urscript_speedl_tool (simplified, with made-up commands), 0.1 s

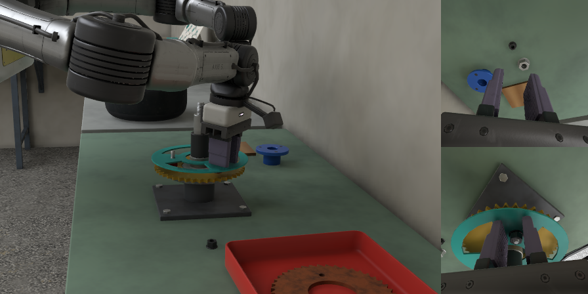R 14 310 1053, -6 100 3, -49 0 -87, 23. L 33 256 1288, 0 100 0, -95 0 32, 30. Base. Camera 418, 1 27 96, 100 -3 0

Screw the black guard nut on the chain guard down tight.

right: speedl(in_tool([-0.004, -0.026, -0.006, -0.15, -0.02, -2.05]), a=5)
right: rq_move(193)
left: speedl(in_tool([0.000, 0.000, 0.000, 0.00, 0.00, 0.00]), a=5)
left: rq_move(174)
set_base([0.000, 0.000, 0.00])
